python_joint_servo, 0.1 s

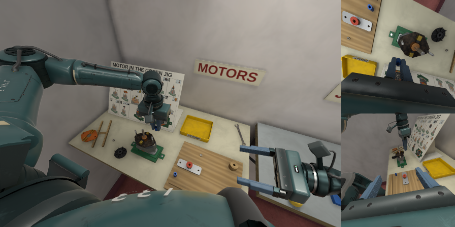R joints 54 69 -77 124 -39 34 -83, 339 -84 199, 1 95 -31, 100 -1 0, 92. L joints 96 55 -108 115 88 -77 66, 404 234 133, -2 0 -100, -12 99 0, 13. Torso joints 444. Base. Head 24 44. Camera 104 34 556, 66 29 -69, 41 -91 0
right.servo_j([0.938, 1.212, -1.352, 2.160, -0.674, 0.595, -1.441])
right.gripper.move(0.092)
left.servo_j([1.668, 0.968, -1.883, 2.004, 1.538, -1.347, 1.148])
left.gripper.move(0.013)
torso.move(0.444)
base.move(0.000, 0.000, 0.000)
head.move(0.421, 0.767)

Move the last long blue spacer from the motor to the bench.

left.servo_j([1.573, 0.828, -1.893, 1.894, 1.474, -1.274, 1.252])
left.gripper.move(0.000)
head.move(0.420, 0.766)
